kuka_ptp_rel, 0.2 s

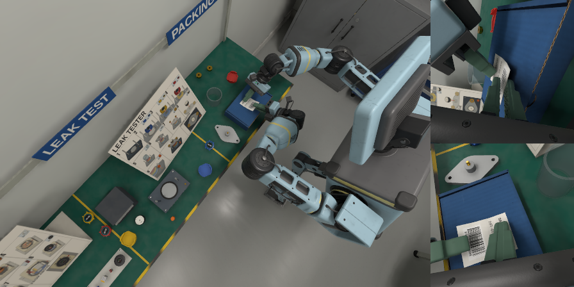R joints 116 22 -82 75 -77 61 -36, 624 1 69, 8 61 -79, 99 -12 1, 0. L joints 126 11 -108 113 -152 93 21, 561 0 73, 87 2 -49, -49 -1 -87, 8. Torso joints 322. Base. Camera 493 503 1003, 11 -23 -97, -78 -62 6

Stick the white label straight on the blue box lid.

R: PTP_REL {A1 -0.06, A2 0.02, A3 -0.02, A4 0.02, A5 -0.02, A6 -0.05, A7 -0.01}
L: PTP_REL {A1 0.80, A2 -0.40, A3 -0.68, A4 1.72, A5 0.70, A6 1.22, A7 1.62}
L: GRIP(9.1)
